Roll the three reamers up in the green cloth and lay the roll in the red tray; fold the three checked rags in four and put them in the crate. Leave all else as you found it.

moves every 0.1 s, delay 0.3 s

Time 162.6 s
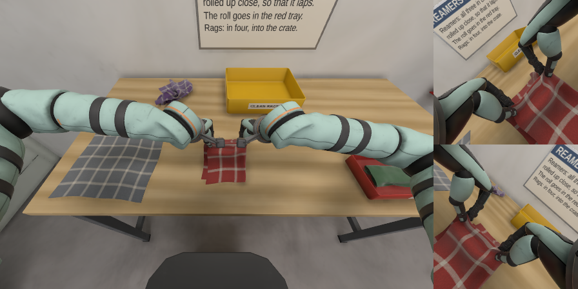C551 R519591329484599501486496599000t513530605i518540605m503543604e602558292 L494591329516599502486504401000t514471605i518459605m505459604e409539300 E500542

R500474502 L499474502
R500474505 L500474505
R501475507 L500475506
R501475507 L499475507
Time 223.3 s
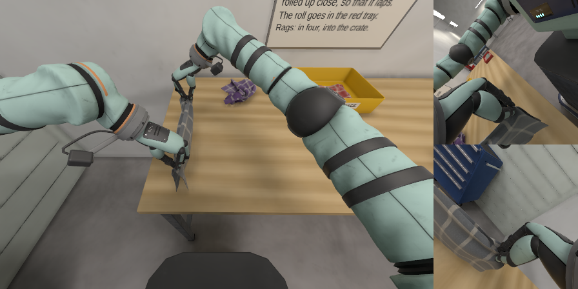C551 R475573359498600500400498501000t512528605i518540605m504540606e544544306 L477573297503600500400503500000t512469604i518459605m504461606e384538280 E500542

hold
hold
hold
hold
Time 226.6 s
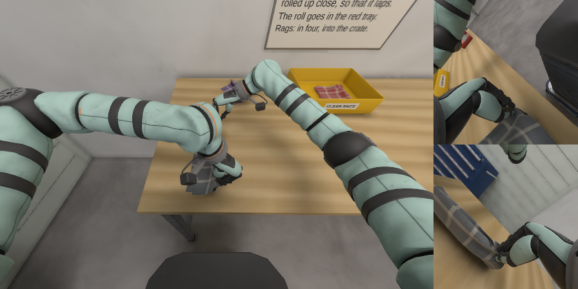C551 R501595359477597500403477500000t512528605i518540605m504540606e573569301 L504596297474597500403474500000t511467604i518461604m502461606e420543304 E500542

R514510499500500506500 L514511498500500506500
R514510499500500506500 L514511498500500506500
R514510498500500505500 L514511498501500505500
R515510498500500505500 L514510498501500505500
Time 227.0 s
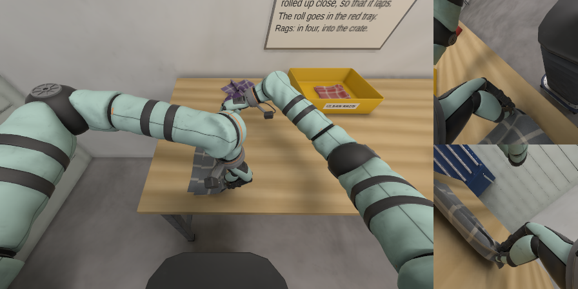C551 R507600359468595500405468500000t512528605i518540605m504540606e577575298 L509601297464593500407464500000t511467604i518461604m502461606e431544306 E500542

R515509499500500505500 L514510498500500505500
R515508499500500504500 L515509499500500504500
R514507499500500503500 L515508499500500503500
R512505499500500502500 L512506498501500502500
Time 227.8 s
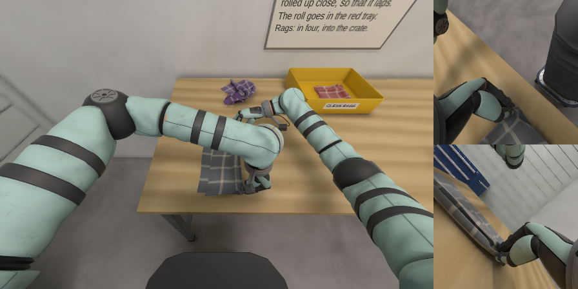C551 R519609359455589500411455500000t512528605i518540605m504540606e582582293 L521610297451587500413451500000t510467604i518461604m502461606e452546306 E500542

hold
R501498499 L500498499m502511493
R502497499t503524490i498490495m500496496 Lt504482492i498509495m502504496
R502497499t501507497i500505500m499508499 L501498498t503499499i500491502m500492499
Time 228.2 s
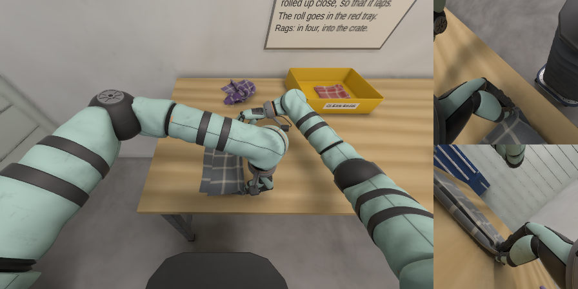C551 R521609359455589500411455500000t512528605i518540605m504540606e583582293 L523611297450586500414450500000t510467604i518461604m502461606e454546306 E500542

R502497499t500494499i500515501m499515500 L501497498t502511501i499482502m500487500
R503497498t499491500i498517501m499512500 L501497499t501514501i498483501m500485499
R503496498t499489500i499515500m499512500 L501497499t501513501i498487499m500488499
R502497499500500501500t500495500i498507500m500506500 L501496499t500506500i499495499m500494499
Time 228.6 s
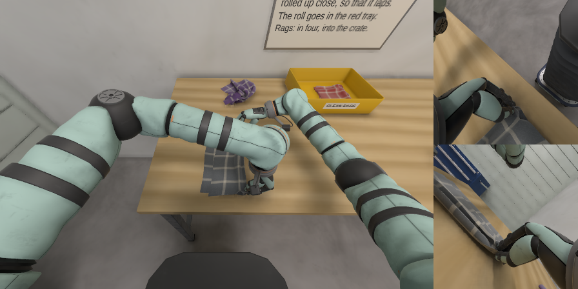C551 R522609359455589500411455500001t513530605i520543605m504545605e583582292 L523610297450586500414450500000t511467603i520457605m503455606e454546306 E500542

R502497499i499502500m500503500 Lt500501500m500498500
L500498499
Ri500499500
L499498499
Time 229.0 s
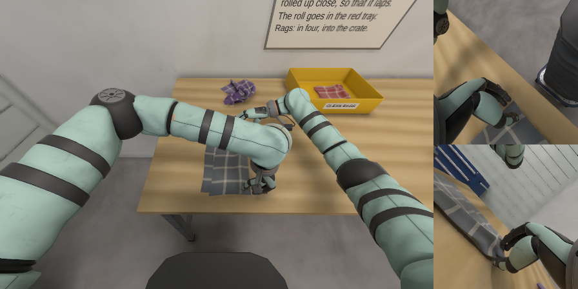C551 R523608359455589500411455500025t512521604i518558605m503558605e584582292 L524609297450586500414450500025t513480604i518442605m503442605e455545306 E500542

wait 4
R498498499 L498499498
hold
hold
hold
R509492498t500495500i500506500m500505500 L503488499t500506500i500494500m500494500
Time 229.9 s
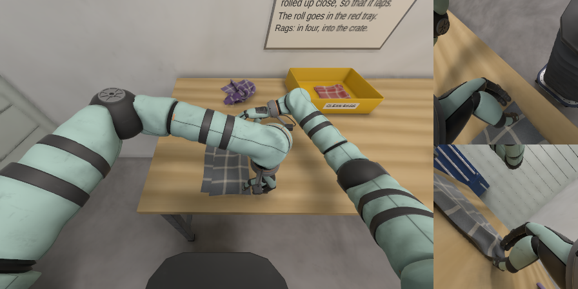C551 R523608359454589500411454500025t513521604i518558606m503558605e584582292 L524609297450586500414450500024t513479604i518442605m503442605e455545306 E500542

R517486498500501499500t500489500i500511500m500511500e513491499 L506478499500499499500t500511500i500489500m500489500
R516485497500505497500t500488500i500512500m500512500 L503478500501494497500t500512500i500489500m500489500
R511485497499510495500m500508500 L497482501502489495500
R507486495498512494500 L491485503502487493500
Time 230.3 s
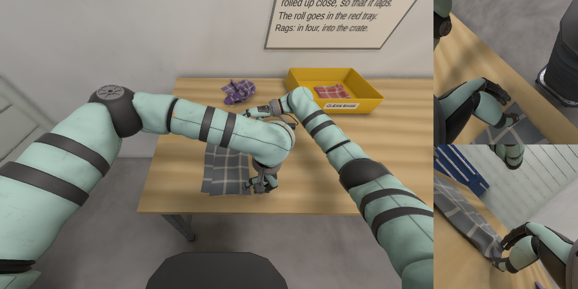C551 R526606359455589500411455501030t513518604i518561606m503561605e585581292 L525606297450587500413450499030t513482604i518439605m503439605e455544305 E500542

R505487493497513494500 L487487505502486493500
R504488492497514494500 L485488507503486493500i500499500
R503489491498514494500 L485489508503486493500
R503489490498513494500 L483491508502486494500
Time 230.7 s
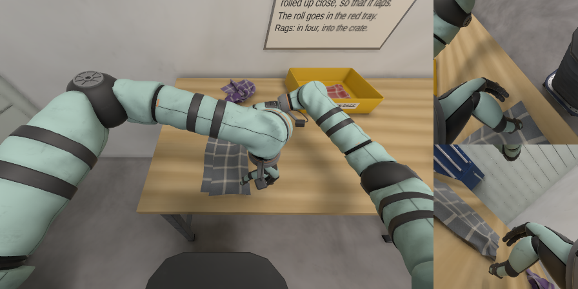C551 R531601358462592505409462515050t512508604i518570606m503571605e594578289 L524599298458591495411458483049t513492604i518430605m503430605e450538306 E500542

R502490489498513494500 L481492508502486494500
R501492488498513494500 L480493510502487494500
R500492488497513494500 L480494510502487493500
R500494488497514494500 L480495510503486493500
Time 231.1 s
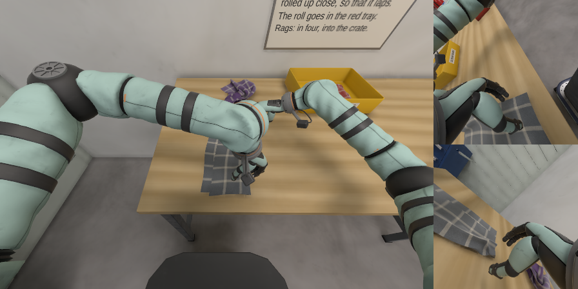C551 R534596355473596508411472536050t512508604i518571606m503571605e604575284 L517595302469595491413468462050t513492604i518430605m503430605e439535307 E500542

R500495488498514494500 L481496509503486494500e475505496
R499496488498514495500 L482497509502486495500e477505495
R499497489497514497500 L483498509502486495500
R499497488496514499500 L483498509503486495500
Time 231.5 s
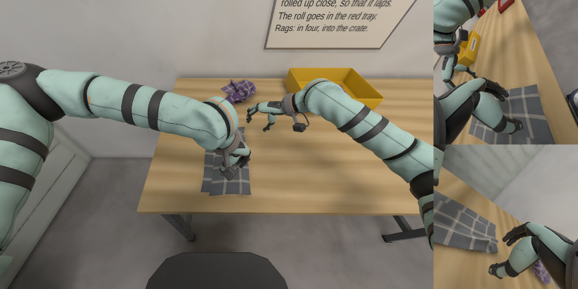C551 R535595350482598509418480553050t512508604i518571606m503571605e610569282 L510593306481597489419478446050t513492604i518430605m503430605e426534305 E500542

R499499488496514500500 L483500509503485496500
R498499488497515501500 L483499510503485496500
R498498487497515501500 L483499510503485496500
R498498486497515501500 L483499510503485496500
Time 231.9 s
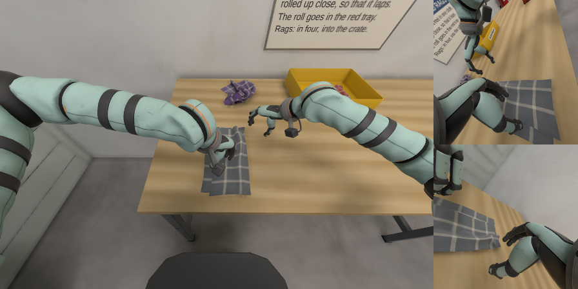C551 R535594345490599508433487573050t512508604i518571606m503571605e613565281 L502593312492599490433487427050t513492604i518430605m503430605e417535303 E500542

R498498486496515500500 L482499510502486496500
R497499486496514500500 L482500510502486496500
R496499486497514501500 L482500511503485497500
R497498485497515501500 L482500512503485497500
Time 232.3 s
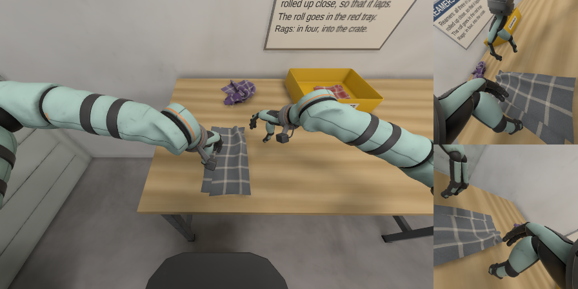C551 R534594340490599506452490587050t512508604i518571606m503571605e614564280 L495593317501600493452495413050t513492604i518430605m503430605e410536300 E500542

R497498485496515501500 L483500511503486496500
R496498488497512500500 L486500509503488497500
R497499490498508500500 L489500506502492498500
R498499494499504500500 L494500503501496499500
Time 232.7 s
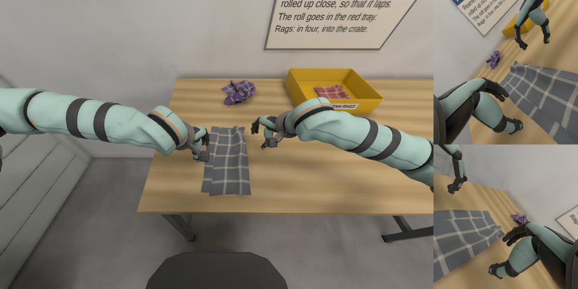C551 R533594333489599503473494596050t512508604i518571606m503571605e613563281 L487594322508600498472500404050t513492604i518430605m503430605e404536297 E500542

hold
hold
L500498499500500500500
L501499499
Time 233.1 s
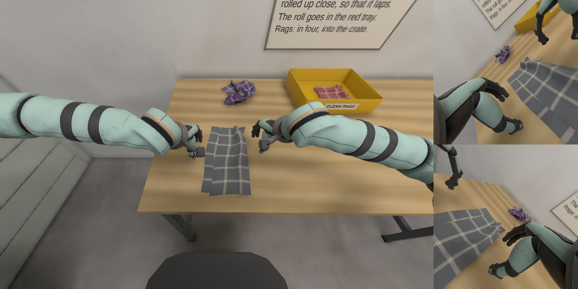C551 R532594330489599502483496598050t513508604i518571606m503571605e612562283 L483594325511599501483503402050t513492604i518430605m503430605e401537295 E500542

R496501499 L503502500
R493505498499501501500 L506505502500499500500
R490509498 L508508504
R488511498500501500500 L510511504499499499500
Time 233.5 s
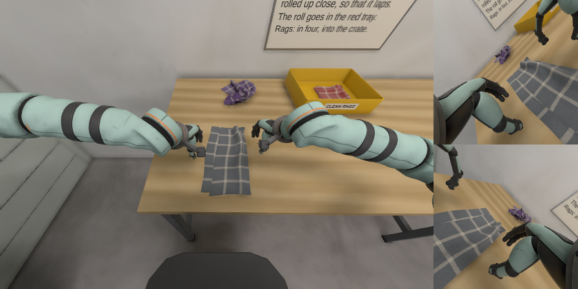C551 R532594330490599502483497598050t512508604i518571606m503571605e611562283 L484595325511599501483503402050t513492604i518430605m503430605e401537296 E500542

R488512497500502500500 L511512505499498499500
R487511497500502501500 L511512505500498500500
R487511497500502501500 L511511504500498500500
R488511497 L511511504500498499500
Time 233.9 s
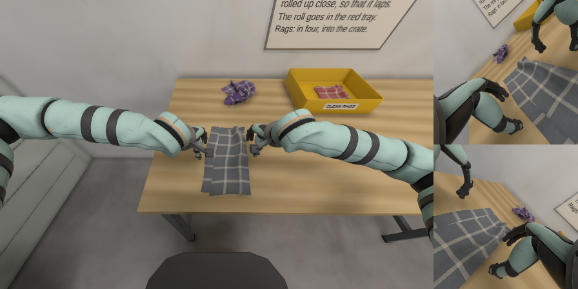C551 R528599330489599501484498599050t513508604i518571606m503571605e608565285 L487599327511599500484502401050t513492604i518430605m503430605e405541298 E500542

R490509498500501500500 L509509504500499499500
R493505498 L506505502
R496501498 L503502500
hold
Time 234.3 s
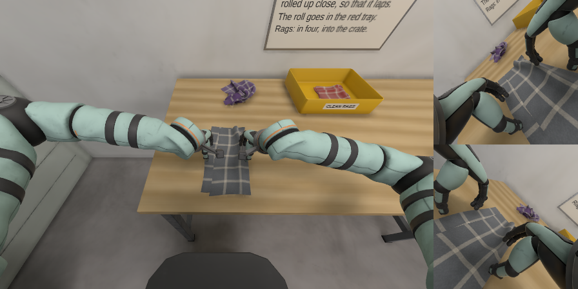C551 R522605329488599501487498599050t513508604i518571606m503571605e603570287 L493605330512599500488501401050t513492604i518430605m503430605e411545301 E500542

hold
R500499499
hold
R500501499 L500500500
R500503499 L500503500
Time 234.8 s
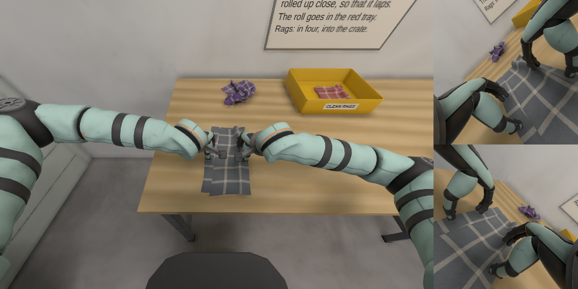C551 R521606329488599501488498599050t513508604i518571606m503571605e601572288 L494606331512599500488501401050t513492604i518430605m503430605e413547301 E500542

R500505499500500501500 L500505499
R501507500 L500506499499499499500
R501507500 L500506499
R500506499 L500506499500500500500
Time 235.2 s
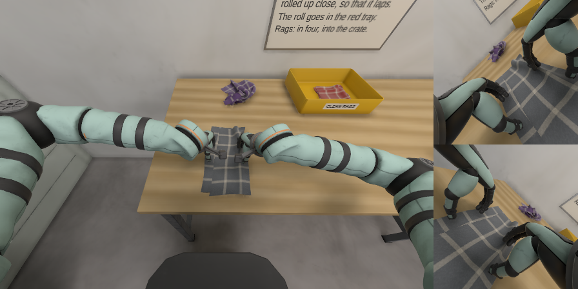C551 R521608329488599501488498599050t513508604i518571606m503571605e601573287 L494608331512599500487501401050t513492604i518430605m503430605e413548302 E500542

R499505499 L499505499
R499503499 L499503499
R500501499
R500501499
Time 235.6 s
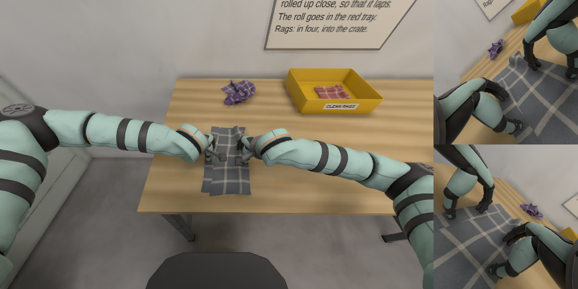C551 R521611329487599501488498599050t512508604i518571606m503571605e602575286 L494611331512599499488501401050t513492604i518430605m503430605e413550301 E500542

Lm500500501
hold
Rt500504500i500498500m500497500 Lt500497500i500503500m500502501
Rt500506500i500495500m500495500 Lt500495500i500506500m500505500
Lt500495500
Ri500495500m500495500 Lt500495500i500505500m500505500
Rt500505500i500495500m500495500 Lt500496500i500505500m500505500
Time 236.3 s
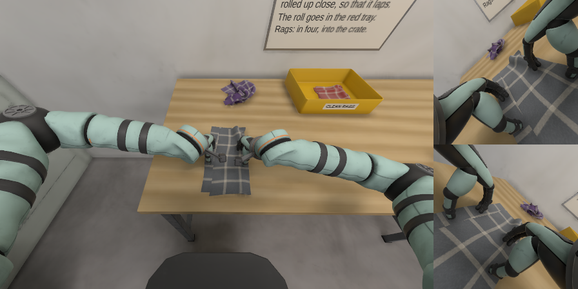C551 R521612329487599501488498599050t512508604i518570606m503571605e602575286 L494611331512599500488501401049t513492604i518430605m504430605e413551302 E500542

Ri500494500 Lt500496500
Ri500494500m500495500 Lt500496500i500504500m500504500
Rt500505500i500494500 Lt500496500i500504500m500504500
Ri500494500m500496500 Lt500496500i500504500m500504501
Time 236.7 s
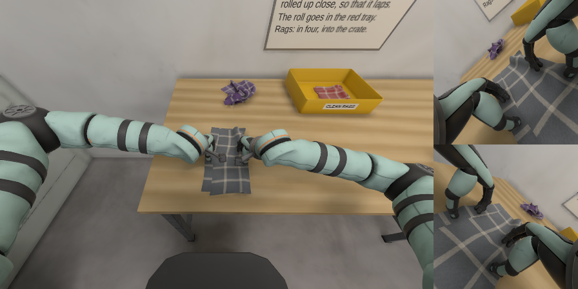C551 R521612329487599501488498599042t513511604i518565606m504567605e602575286 L494611331512599500488501401039t513487604i518436605m504434605e413551302 E500542

Rt500505500i500494500m500496501 Lt500496500i500504500m500504501
Rt500505500i500494500m500496501 Lt500495500i500504500m500504501
Rt500505500i500494500m500495500 Lt500495500i500504500m500505500
Rt500505500i500493500m500495500 Lt500495500i500504500m500505500
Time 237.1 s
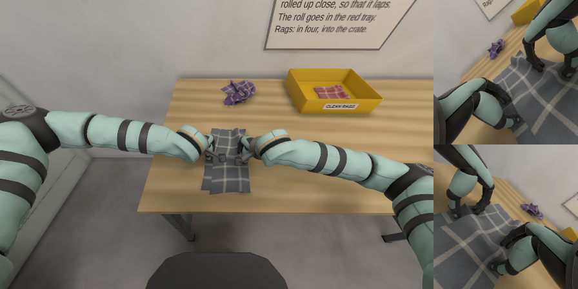C551 R521612329487599500488498599033t513514605i518557606m504562605e602575286 L494611331512599499488501401029t513482605i518442605m504439605e413551302 E500542

Rt500506500i500493500m500495500 Lt500495500i500504500m499505500
Ri500493499m500495500 Lt500495500i500504500m499504500
Rt500506500i500493499m500495500 Lt500495500i500505500m500504500
Rt500507499i500494498m500495500 Lt500495500i500505500m500504501
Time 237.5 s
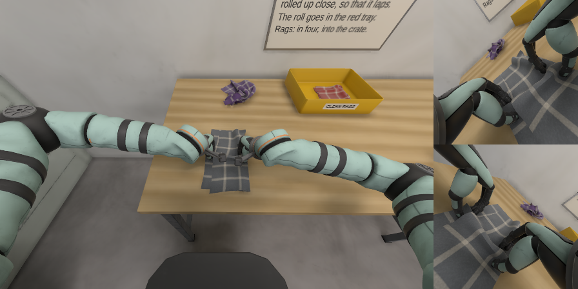C551 R521612329487599501488498599024t513517605i518550606m504558605e602575286 L494611331512599499488501401020t513477605i518446605m504444605e413551302 E500542

Rt500507499m500495500 Lt500494500i500505500m500504501
Rt500506500i500497499m500495500 Lt500494499i500506500m500504500
Rt500505500m500496500 Lt500492499i500506499m500505500
Rm500501500 Lt500496499i500508498m500505500
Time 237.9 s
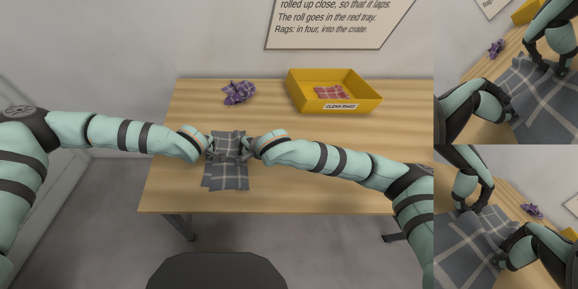C551 R521612329487599501488498599011t513523605i518541605m504552605e602575286 L494611331513599499488501401009t513472605i518452605m504449605e413551302 E500542

Rt500513496i499495498m500497499 Li500506498m500502500
Rt502523491i498488494m500493497 Lm500499500
Rt503530486i497483491m500490496 Lt500490497m500502499
Lt501479492i498510495m500505497
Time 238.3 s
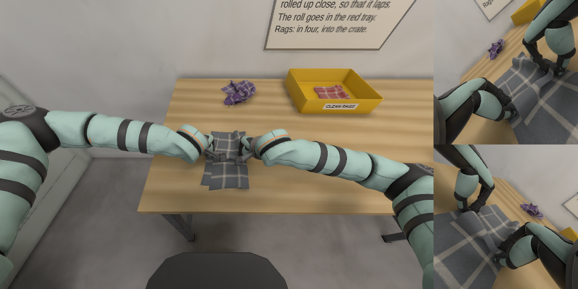C551 R521611329487599501488498599007t513525605i518540605m504548605e602575286 L494611331513599499488501401003t513470605i518456606m504453605e413551302 E500542

Ri498483491 Lt503470486i497517491m500509496
Rm500494497 Lt504469485i498519491
Rt503529487 Li498519490m501509496
Ri498482490 L499502499
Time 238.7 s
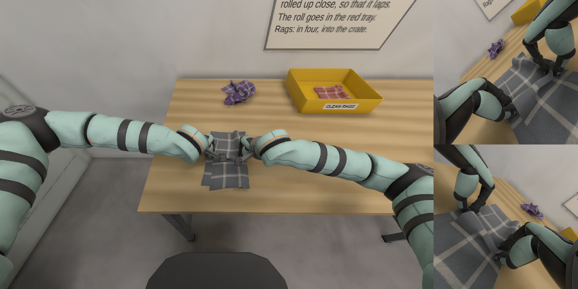C551 R521612329487599501488498599001t513528604i518540605m504544603e602575286 L494611331513599499488501401001t513470605i518457605m504454605e413551302 E500542

Rm501494497
hold
hold
hold
R500495499 L499496499
